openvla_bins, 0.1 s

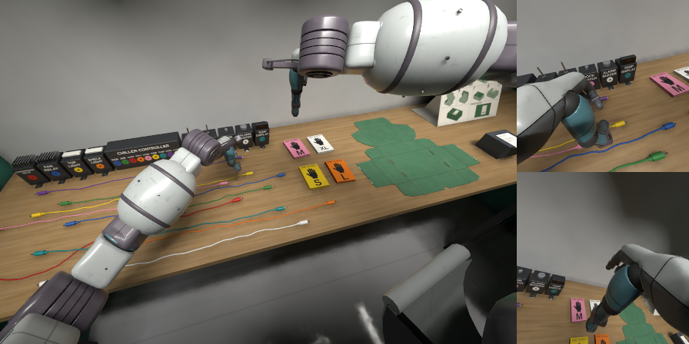R 116 -244 619, 4 39 92, 12 -92 38, 85, tips 21 -14 152, 22 129 153, 9 54 93. L -84 -40 812, 40 54 74, 29 70 -66, 17, tips 24 -30 134, 26 -79 135, 8 -54 93. Base. Head -27 47. Camera 655, 0 -68 -73

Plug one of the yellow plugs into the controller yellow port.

128 128 128 128 128 128 183 128 128 128 128 128 128 128 128 128 130 136 138 128 128 128 22 128 127 127 128 128 128 128 128 128 128 128 128 128 128
